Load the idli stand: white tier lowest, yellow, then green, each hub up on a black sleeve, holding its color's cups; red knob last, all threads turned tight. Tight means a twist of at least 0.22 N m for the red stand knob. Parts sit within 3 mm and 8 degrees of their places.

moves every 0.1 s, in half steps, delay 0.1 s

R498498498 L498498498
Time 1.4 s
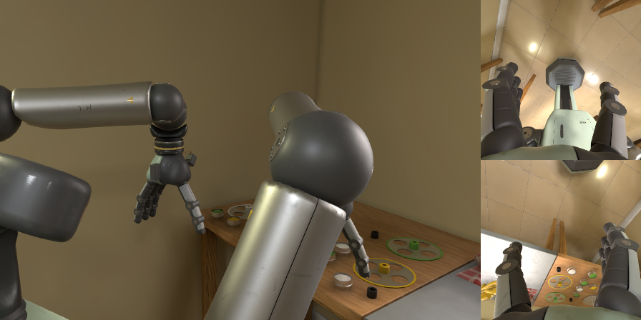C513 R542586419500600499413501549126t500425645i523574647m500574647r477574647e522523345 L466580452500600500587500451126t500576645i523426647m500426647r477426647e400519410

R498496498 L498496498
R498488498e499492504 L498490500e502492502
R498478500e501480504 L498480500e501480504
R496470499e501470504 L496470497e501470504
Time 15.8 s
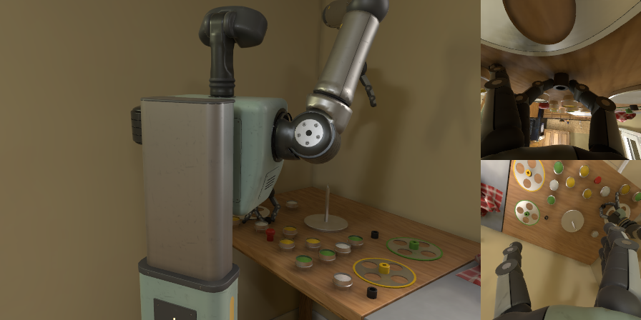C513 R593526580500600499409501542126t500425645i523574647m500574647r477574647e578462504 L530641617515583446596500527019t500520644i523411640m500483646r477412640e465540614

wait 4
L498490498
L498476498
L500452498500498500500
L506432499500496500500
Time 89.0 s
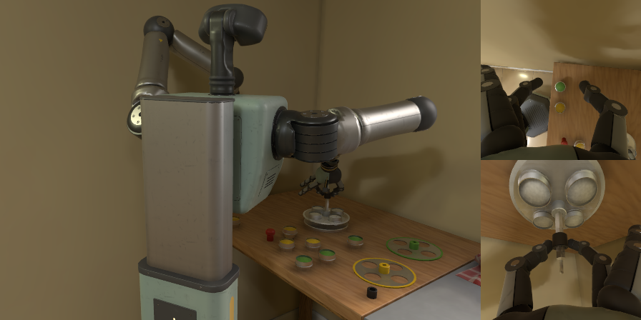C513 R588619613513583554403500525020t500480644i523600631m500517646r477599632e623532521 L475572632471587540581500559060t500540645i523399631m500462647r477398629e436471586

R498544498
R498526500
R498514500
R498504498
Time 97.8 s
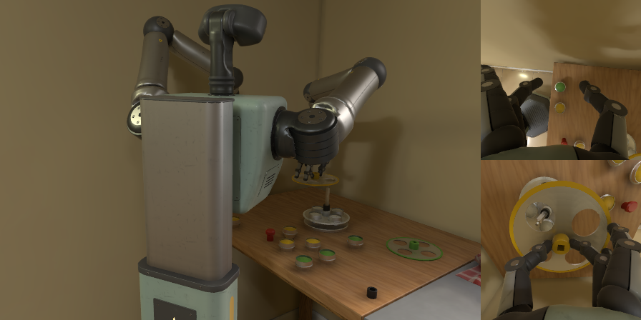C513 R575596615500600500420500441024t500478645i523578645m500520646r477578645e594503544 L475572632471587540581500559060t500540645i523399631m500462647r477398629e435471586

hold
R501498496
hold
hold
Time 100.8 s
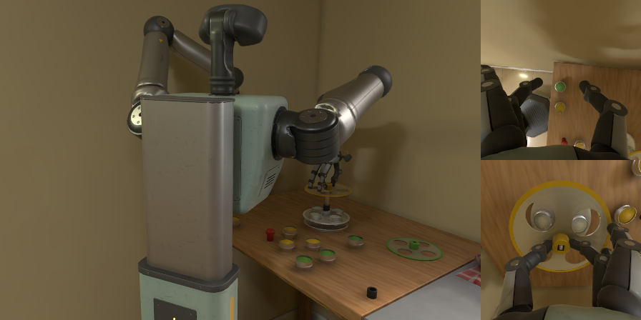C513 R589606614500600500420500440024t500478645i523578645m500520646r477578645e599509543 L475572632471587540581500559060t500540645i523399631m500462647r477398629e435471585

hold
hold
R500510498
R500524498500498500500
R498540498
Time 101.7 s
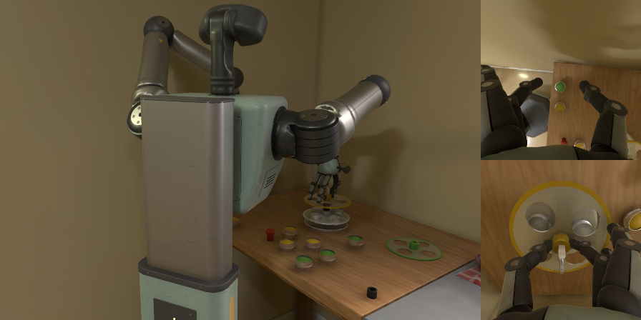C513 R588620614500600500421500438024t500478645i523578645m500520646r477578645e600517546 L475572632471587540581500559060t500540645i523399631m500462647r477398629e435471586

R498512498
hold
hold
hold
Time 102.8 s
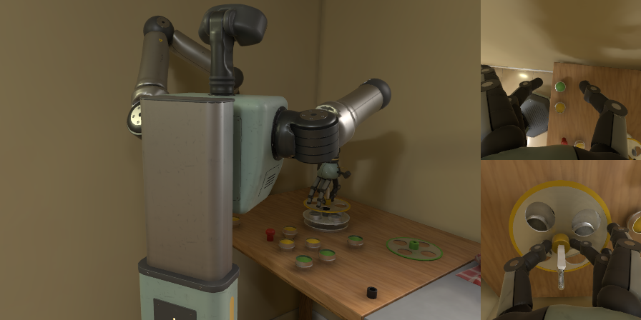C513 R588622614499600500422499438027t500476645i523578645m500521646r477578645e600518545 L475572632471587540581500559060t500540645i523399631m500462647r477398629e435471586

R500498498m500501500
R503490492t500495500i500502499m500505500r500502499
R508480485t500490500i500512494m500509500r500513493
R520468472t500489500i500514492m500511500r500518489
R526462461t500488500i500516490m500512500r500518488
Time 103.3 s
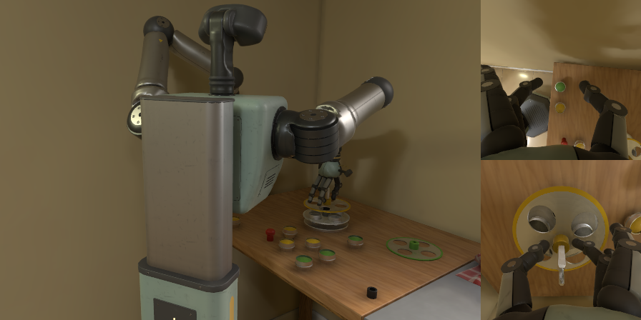C513 R590619612499600500422499438040t500470645i523584642m500528647r477585642e601516544 L475572632471587540581500559060t500540645i523399631m500462647r477398629e435471586

R521466450t500488500i500514490m500512500r500513491
R504478442498502500500t500488500i500511492m500512500r500508494e526476461
R470496437498504500500t500490500m500510500r500504496
R441512433500506500500r500502498
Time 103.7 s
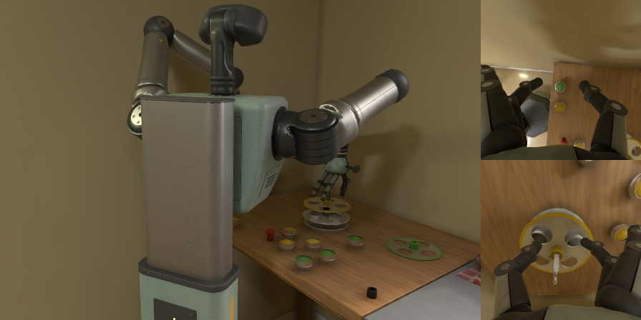C513 R591614599499600500421499439069t500456645i523601630m500543647r477601631e609510533 L475572632471587540581500559060t500540645i523399631m500462647r477398629e435471585

R427522431500506500500i500501499
R425524431498506500500
R425524429498506500500e504506499
R425524429500506500500
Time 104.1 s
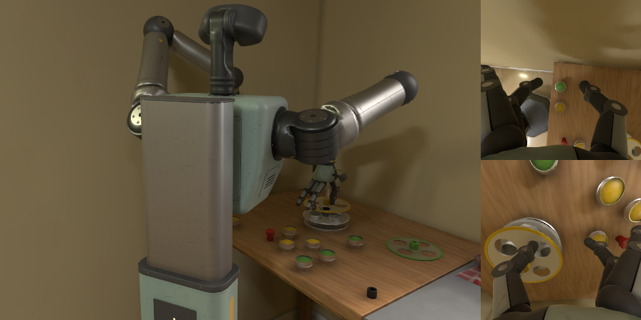C513 R577618586499600500418499442075t500453645i523602629m500546647r477602629e612512530 L475572632471587540581500559060t500540645i523399631m500462647r477398629e435471585

R423522429500506500500
R423524429498506500500
R425524431498506500500
R427524431498506500500e480514531
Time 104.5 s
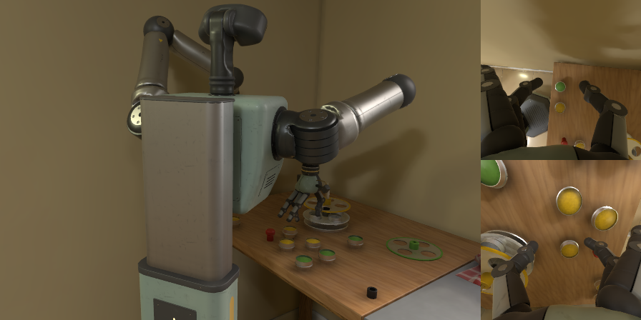C513 R560624571500600500416500446075t500453645i523602629m500546647r477602629e612514532 L475572632471587540581500559060t500540645i523399631m500462647r477398629e435471586

R428524436e477514535
R435526441500504502500e475520535
R454522455
R472516472
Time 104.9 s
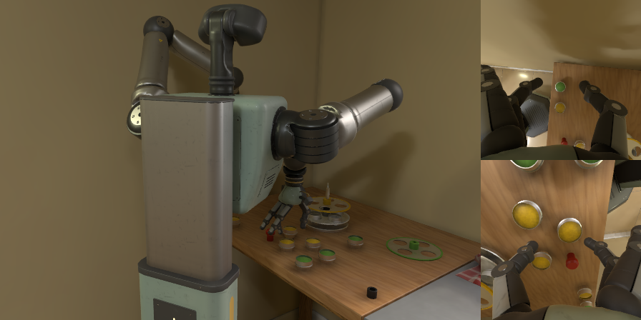C513 R545630558499600500414499449075t500453645i523602629m500546647r477602629e606519541 L475572632471587540581500559060t500540645i523399631m500462647r477398629e436471586

R486508486
hold
hold
hold
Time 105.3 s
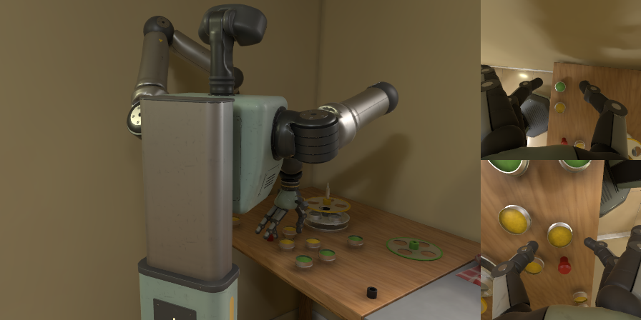C513 R543631556499600500414499449075t500453645i523602629m500546647r477602629e605520542 L475572632471587540581500559060t500540645i523399631m500462647r477398629e436471586

hold
hold
R500498500
hold
R498500500
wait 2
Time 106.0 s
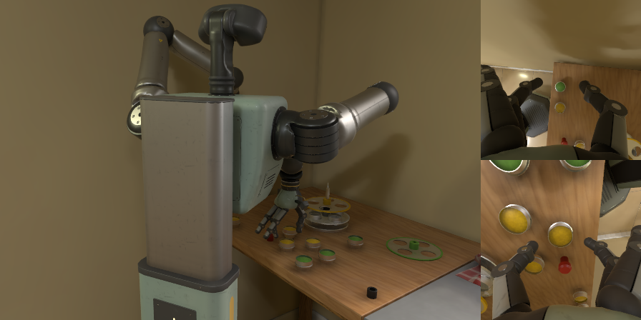C513 R543631556499600500414499449075t500453645i523602629m500546647r477602629e605520542 L475572632471587540581500559060t500540645i523399631m500462647r477398629e436471586

R498506500500500498500t500502500m500498500
R498516500t500505500m500495500
R498528500t500508500m500491500
R498536500t500511500m500489500
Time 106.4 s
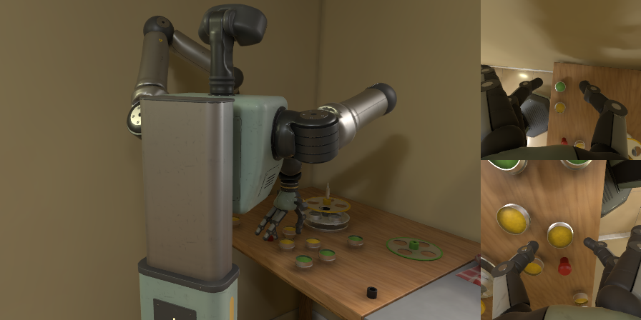C513 R543633557500600500414500449070t500455645i523602629m500543647r477602629e604523544 L475572632471587540581500559060t500540645i523399631m500462647r477398629e436471586

R498530500t500511500m500489500
R500518498t500511500m500490500
Rt500503499m500495499r500499501
Rt500507499i500496504m500489498r500495504
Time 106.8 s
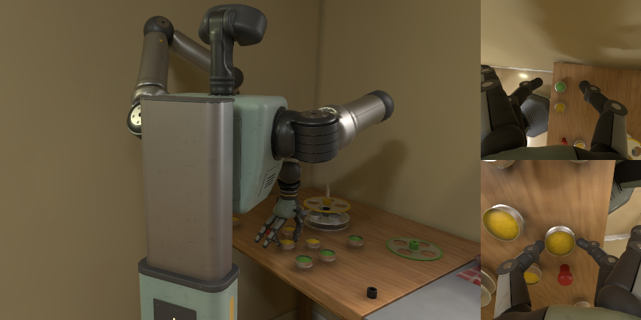C513 R543639557500600499414500449047t500466645i523602629m500531647r477602629e603527545 L475572632471587540581500559060t500540645i523399631m500462647r477398629e436471586

Rt500510498i500494505m500483496r500494505
Rt500511498i500494505r500494505
Rt500512497i500494505m500484496r500494505
Rt500513497i500494505r500494505
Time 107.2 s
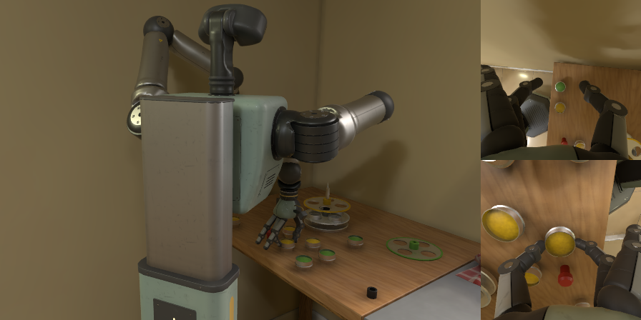C513 R543639557500600500414500449044t500467645i523597634m500529646r477596634e603527545 L475572632471587540581500559060t500540645i523399631m500462647r477398629e436471586

Ri500493505m500484496r500493505
Rt500512498r500493504
hold
R498488498502500498500i500496502m500483496r500494503
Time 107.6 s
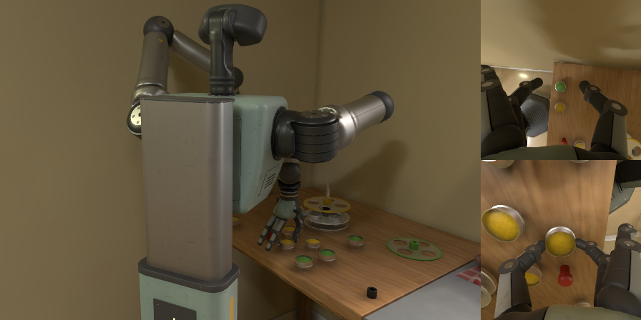C513 R543639557500600500414500449044t500468645i523589640m500529646r477588640e603527545 L475572632471587540581500559060t500540645i523399631m500462647r477398629e436471586

R500472500i500495503r500493504
R502448502
R509430509500504500500i500495502r500494503e507444477
R530436530500514500500
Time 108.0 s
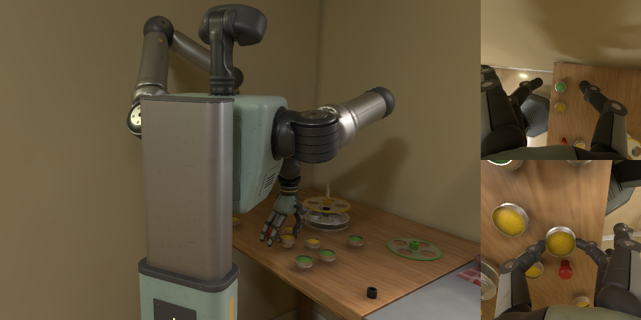C513 R543631557500600501414501449044t500468645i523585642m500530647r477581644e604519542 L475572632471587540581500559060t500540645i523399631m500462647r477398629e436471586

R551452555500524500500
R565462572500530500500i500496502
R570466576500532500500
R572468577500534500500e511484479
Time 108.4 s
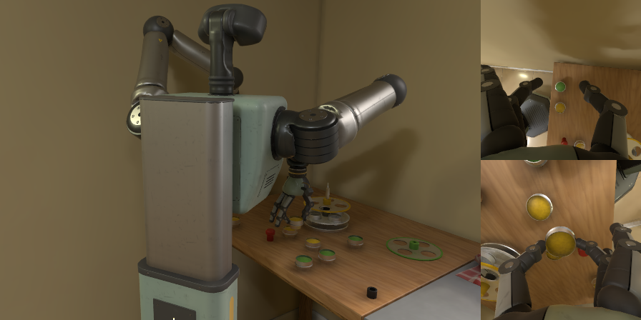C513 R555621570500600500406500466044t500468645i523580644m500530647r477578645e610514534 L475572632471587540581500559060t500540645i523399631m500462647r477398629e436471586

R570468576500532500500
R570466578502532500500
R570468578502532500500
R569472574502530500500
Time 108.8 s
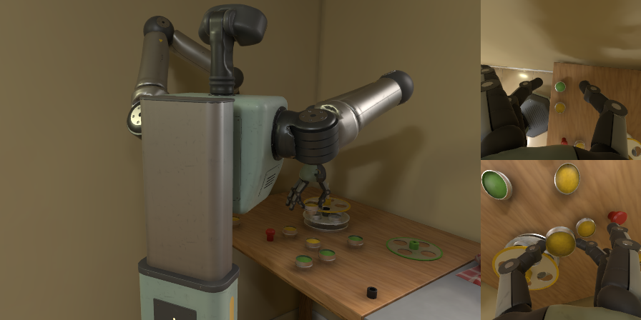C513 R569615585500600500401500487044t500468645i523578645m500530647r477578645e611512532 L475572632471587540581500559060t500540645i523399631m500462647r477398629e435471586

R561478569500526498500
R546488551500516498500e481498522
R528498532
R513500512
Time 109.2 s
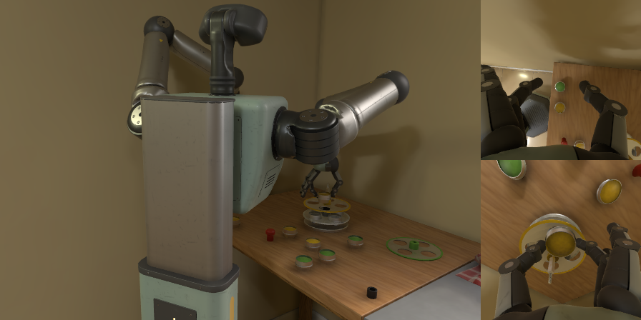C513 R582611600500600500400500506044t500468645i523578645m500530647r477578645e608512535 L475572632471587540581500559060t500540645i523399631m500462647r477398629e435471586

hold
R500498498
hold
R498500498
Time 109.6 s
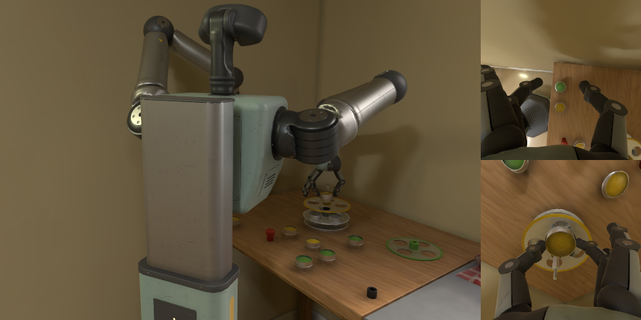C513 R584611602500600500400500506044t500468645i523578645m500530647r477578645e608512536 L475572632471587540581500559060t500540645i523399631m500462647r477398629e435471586

R498506498
R498514498
R500526498
R500534498
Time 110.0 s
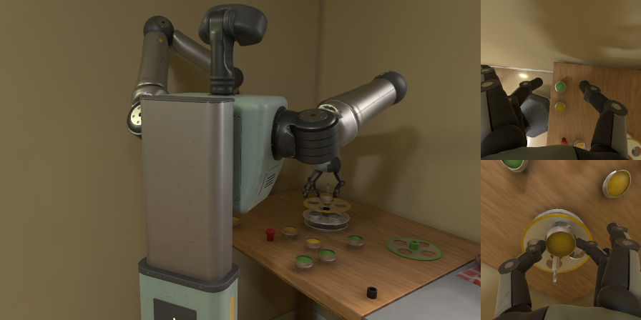C513 R584613602500600500400500506044t500468645i523578645m500530647r477578645e608513537 L475572632471587540581500559060t500540645i523399631m500462647r477398629e435471586

R500534498
R498530498
R498520500
R498512498
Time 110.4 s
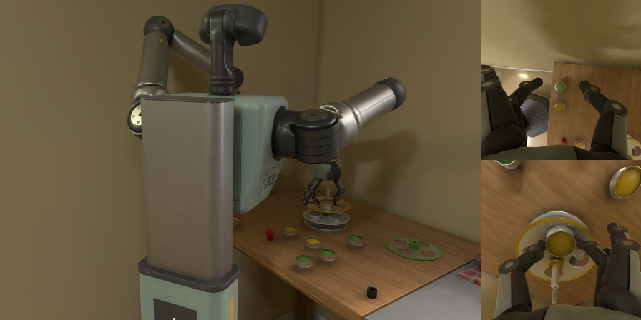C513 R584621602500600500400500506044t500468645i523578645m500530647r477578645e608518538 L475572632471587540581500559060t500540645i523399631m500462647r477398629e435471586

R500504498502500500500
hold
hold
hold
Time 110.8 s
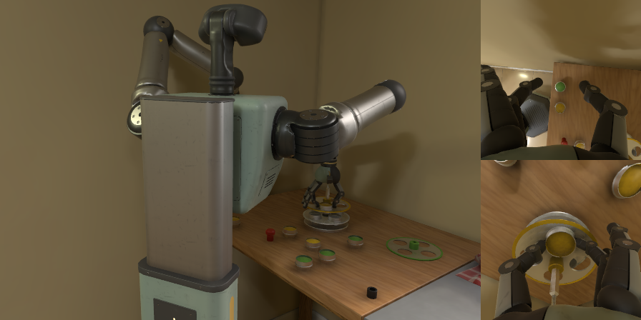C513 R584622602500600501400500506044t500468645i523578645m500530647r477578645e608518538 L475572632471587540581500559060t500540645i523399631m500462647r477398629e435471586

Rt500506499m500491498
R498498498t500501500m500499500
Rt500499500m500501500
hold
Rt500499500m500501500
R500494498t500499500
R500478498t500495500i500502499m500505500r500502499
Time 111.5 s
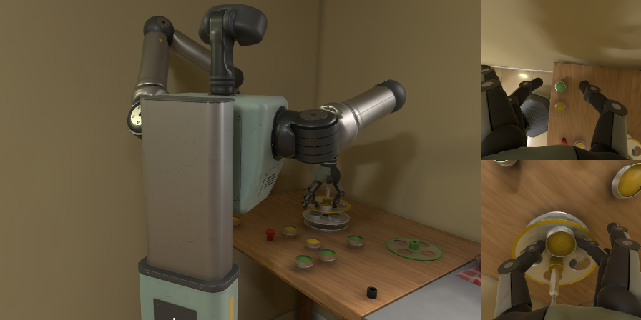C513 R584622602500600501400500506049t500466645i523578645m500532647r477578645e608518538 L475572632471587540581500559060t500540645i523399631m500462647r477398629e435471586

R497462495500502500500t500492500i500513493m500508500r500513493
R480462485500508500500t500489500i500516491m500510500r500516491
R459474472500518502500t500489500i500515490m500510500r500515490e499486496
R439500461498532500500i500512491r500512491e498498502
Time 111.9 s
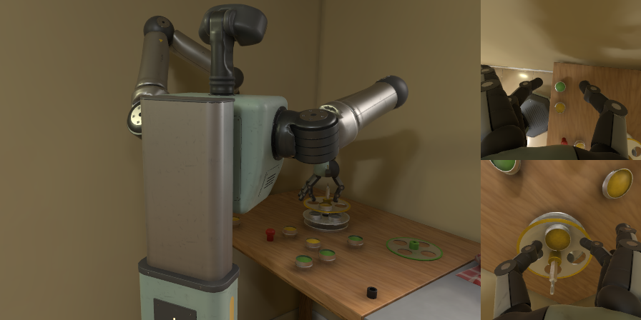C513 R580615599500600501401500513068t500457645i523592637m500542647r477593637e609514536 L475572632471587540581500559060t500540645i523399631m500462647r477398629e435471586

R422526453498542500500t500496500i500509493r500509493
R413542456498542500500i500507495r500506495
R415546460498536502500
R418546463500526502500
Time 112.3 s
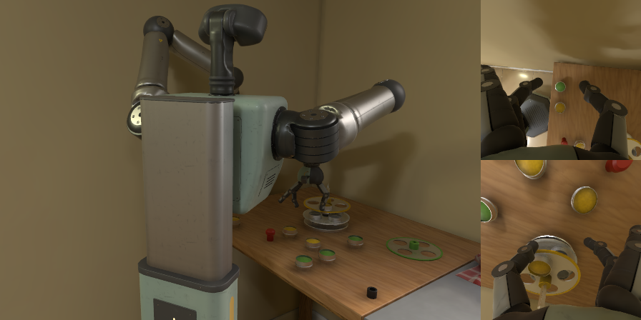C513 R562623590500600500409500542075t500453645i523602630m500545647r477601630e607520540 L475572632471587540581500559060t500540645i523399631m500462647r477398629e435471586

R424544467500518500500r500501499
R443532474500510500500
R463520479
R482508487e493504507
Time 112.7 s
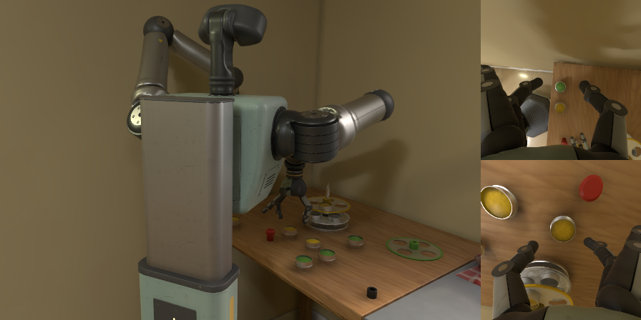C513 R549630585500600500413500549075t500453645i523602629m500545647r477602629e603526545 L475572632471587540581500559060t500540645i523399631m500462647r477398629e435471586

Re495496503
hold
hold
R500506500t500501500m500499500
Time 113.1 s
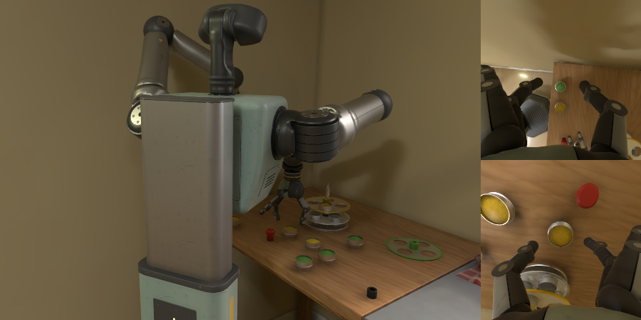C513 R549631584500600500413500549075t500453645i523602629m500545647r477602629e602526546 L475572632471587540581500559060t500540645i523399631m500462647r477398629e436471586

R500516500t500504500m500495500
R500528500t500508500m500492500
R500534500t500510500m500489500
R500528500t500511500m500489500
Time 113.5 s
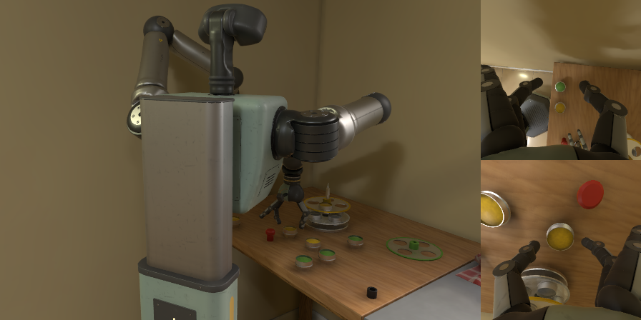C513 R549635585500600500413500549065t500457645i523602629m500540647r477602629e602528547 L475572632471587540581500559060t500540645i523399631m500462647r477398629e436471586

R500516500t500511500m500489500
R500506498t500503499m500495499
Rt500506499i500498502m500490498r500496503
Rt500509498i500495505m500485496r500494505
